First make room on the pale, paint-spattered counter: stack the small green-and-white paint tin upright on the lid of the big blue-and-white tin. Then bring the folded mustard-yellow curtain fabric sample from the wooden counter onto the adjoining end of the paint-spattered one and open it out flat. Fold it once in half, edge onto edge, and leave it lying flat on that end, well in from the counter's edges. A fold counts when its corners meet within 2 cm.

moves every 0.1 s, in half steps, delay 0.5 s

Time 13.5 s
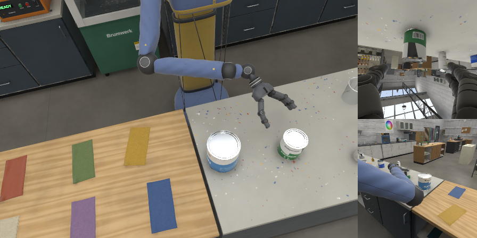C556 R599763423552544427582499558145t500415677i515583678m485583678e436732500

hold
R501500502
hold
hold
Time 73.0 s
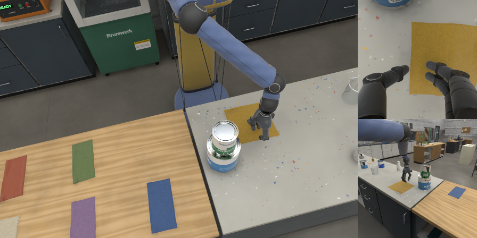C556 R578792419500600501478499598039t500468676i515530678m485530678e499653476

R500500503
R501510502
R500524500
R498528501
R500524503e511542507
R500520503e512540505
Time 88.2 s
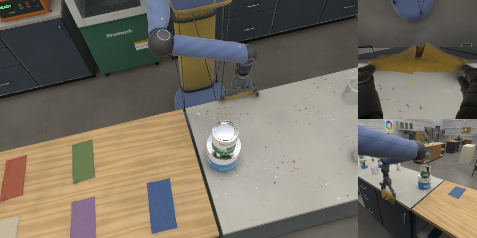C556 R562802488499600499599501516152t500391666i515610665m485610665e463678473

hold
hold
hold
hold
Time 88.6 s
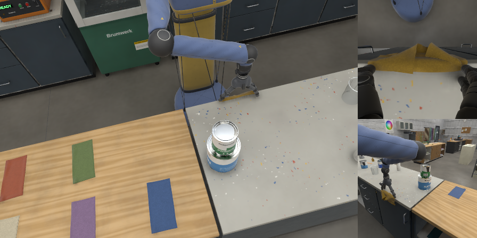C556 R562802488499600499599501516152t500391666i515610665m485610665e463679473

hold
hold
hold
Rm500499500
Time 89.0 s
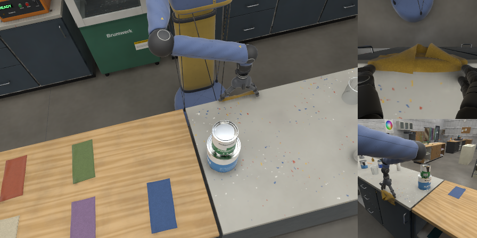C556 R562802488499600499599501516152t500391666i515610665m485610665e463679473

Rt500510506i500491506m500494504
Rt500521510i500483509m500486507
Rt500532513i500474512m500478510
Rt500533513i500474512m500479509
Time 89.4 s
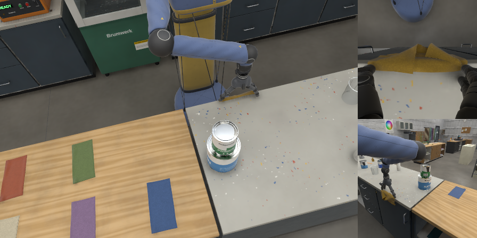C556 R562802488499600499599501516152t500391666i515610665m485610665e463679473

Rt500528510i500478509m500484506
Rt500525509i500479509m500485506
Rt500523509i500480510m500486508
Rt500515507i500486508m500491506
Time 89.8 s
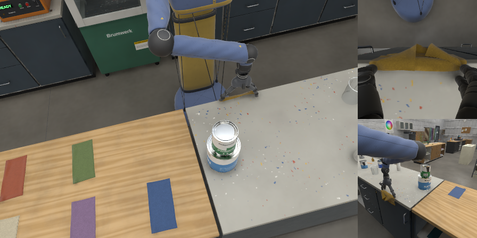C556 R562802488499600499599501516152t500396669i515606667m485602670e463678473

Rt500508504i500491506m500496504
Rt500504501i500494503m500500501
hold
Rt500501499i500497501m500503499
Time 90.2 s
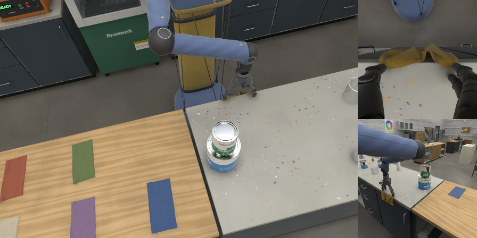C556 R562800488498600499599502516152t500412676i515592675m485588676e464677473

Rt500490495i500507496m500512494
Rt500479489i500516490m500518489
Rt500478488i500518489m500520487
Rt500483489i500514490m500517488
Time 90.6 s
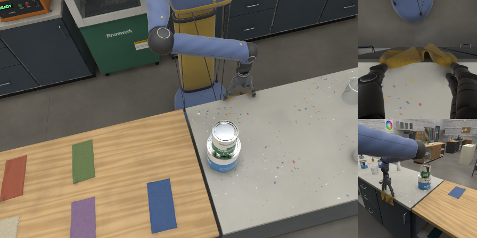C556 R562799488499600500599501516152t500413678i515590678m485586680e464677473

Rt500490492i500509494m500513491
Rt500495494i500505496m500507495
Ri500502498m500500501
Rt500505504i500498501m500497502
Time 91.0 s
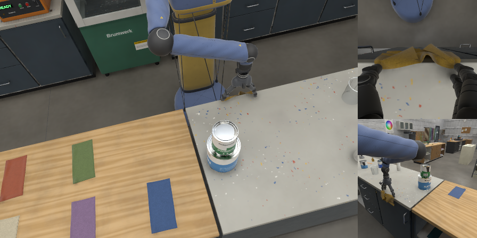C556 R562801488499600500599501516152t500398670i515602671m485599673e463678473

Rt500514510i500491505m500490505
Rt500524514i500483509m500483508
Rt500527513i500479511m500480509
Rt500517508i500485508m500488506
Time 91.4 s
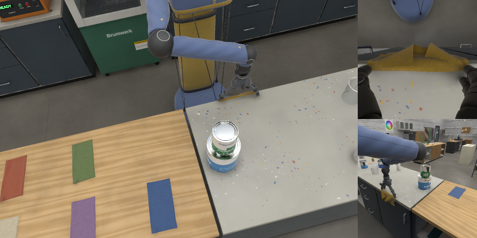C556 R562803488500600500599501516152t500385660i515613663m485612663e463679474

Rt500508504i500493504m500497502
Rt500508505i500492506m500496504
R500512500t500501502i500497503m500501502
R502514496t500499501i500498502m500502501
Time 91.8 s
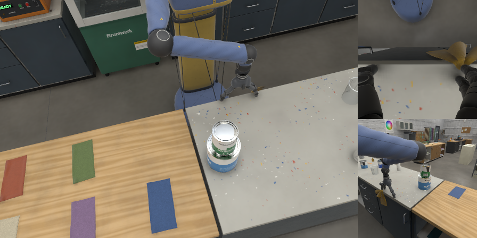C556 R562802488500600500599500516152t500398668i515607666m485602669e462679473

R502516490t500498500i500499501m500504499
R503514485t500498500i500500501
R503514479t500499500m500502499
R505512478
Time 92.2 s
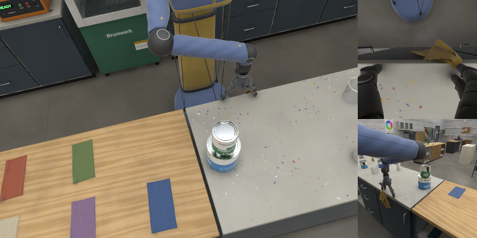C556 R562801488500600499599501516152t500404672i515601671m485596673e463678473

R503512479m500499501
R503510479
R503510479
R503510479m500498501
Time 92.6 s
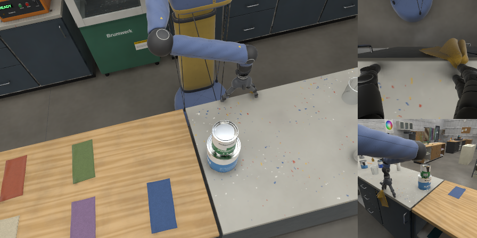C556 R562802486500600500599500516152t500399671i515605669m485601672e463678473

R503510482e513498500
hold
hold
R500510497
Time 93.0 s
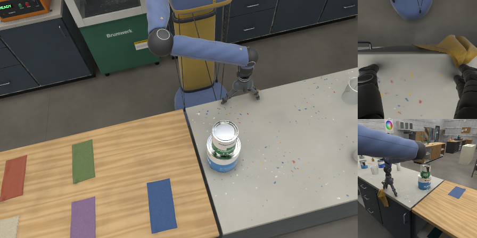C556 R563802482500600500599500516152t500396670i515607669m485603671e463678473

hold
hold
hold
R500510497
